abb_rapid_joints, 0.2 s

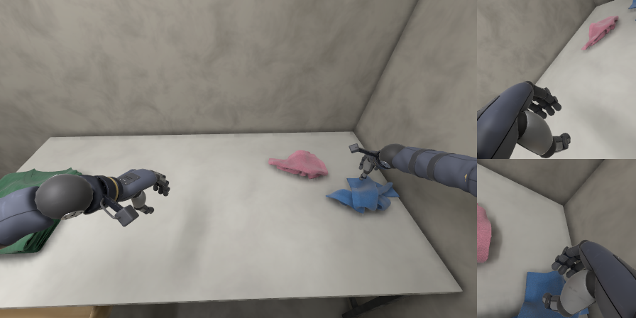R joints 82 49 -120 58 63 -30 64, 667 -488 886, 3 -1 -100, 90 -44 3, 40, tips 15 19 124, 21 75 125, 4 74 125, -13 75 122, -28 77 109. L joints 41 74 -52 137 46 -56 42, 439 215 1033, 12 -6 -99, -90 42 -13, 39, tips 15 -20 124, 21 -74 125, 4 -74 125, -13 -75 122, -28 -78 109. Torso joints 781. Base. Head 0 45. Camera 132 0 1495, 71 0 -71, 0 -100 0
T_ROB_R: MoveAbsJ [82.2,49.0,-119.5,58.5,63.5,-29.9,64.5], vmax, fine, tool0;
T_ROB_R: g_MoveTo 40.4;
T_ROB_R: Set_thumb [14.7,19.0,124.3];
T_ROB_R: Set_index [21.0,74.6,125.2];
T_ROB_R: Set_middle [4.1,74.2,125.1];
T_ROB_R: Set_ring [-12.8,74.8,121.6];
T_ROB_R: Set_little [-28.0,76.7,109.1];
T_ROB_L: MoveAbsJ [40.7,73.8,-52.4,136.8,46.0,-55.7,41.8], vmax, fine, tool0;
T_ROB_L: g_MoveTo 39.3;
T_ROB_L: Set_thumb [15.1,-20.0,124.1];
T_ROB_L: Set_index [21.1,-74.5,125.1];
T_ROB_L: Set_middle [4.4,-74.0,124.8];
T_ROB_L: Set_ring [-12.9,-75.4,122.0];
T_ROB_L: Set_little [-27.9,-77.5,108.8];
Set_torso [780.6];
Set_base [0.0,0.0,0.0];
Set_head [-0.1,45.0];

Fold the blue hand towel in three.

T_ROB_R: MoveAbsJ [78.6,46.2,-119.6,53.6,63.1,-28.1,67.1], vmax, fine, tool0;
T_ROB_R: g_MoveTo 39.9;
T_ROB_R: Set_thumb [14.5,19.6,124.7];
T_ROB_R: Set_index [21.0,74.9,125.3];
T_ROB_R: Set_middle [4.1,73.6,124.6];
T_ROB_R: Set_ring [-12.8,74.6,121.6];
T_ROB_R: Set_little [-28.0,76.5,109.1];
T_ROB_L: MoveAbsJ [40.8,73.8,-52.4,136.9,46.0,-55.8,41.9], vmax, fine, tool0;
T_ROB_L: g_MoveTo 39.7;
T_ROB_L: Set_thumb [15.2,-19.7,124.1];
T_ROB_L: Set_index [21.1,-74.7,125.1];
T_ROB_L: Set_middle [4.4,-74.2,124.8];
T_ROB_L: Set_ring [-12.9,-76.1,122.0];
T_ROB_L: Set_little [-27.9,-77.4,108.8];
Set_base [-0.2,0.0,0.0];
